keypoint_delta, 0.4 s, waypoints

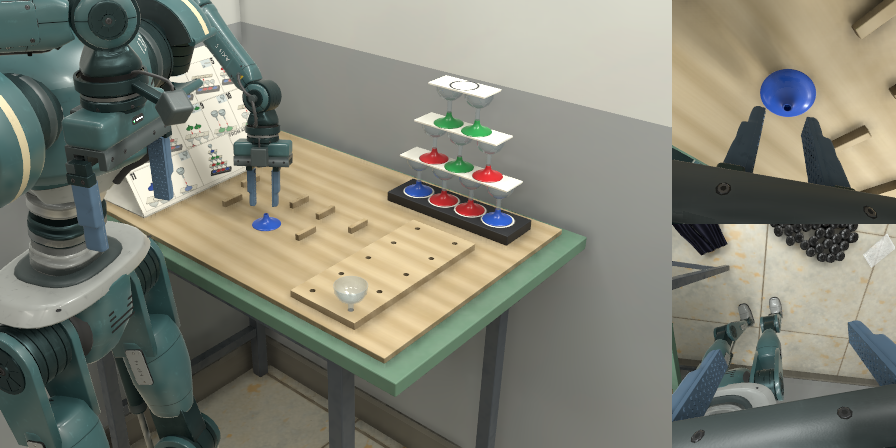R -219 391 756, 0 100 0, -37 0 -93, 110. L -156 739 1476, -2 98 -21, 99 -1 -12, 34. Base. Camera 807, -1 48 88, 100 1 0

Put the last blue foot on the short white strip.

R500500500 L503520500496501500505501499 B500500500
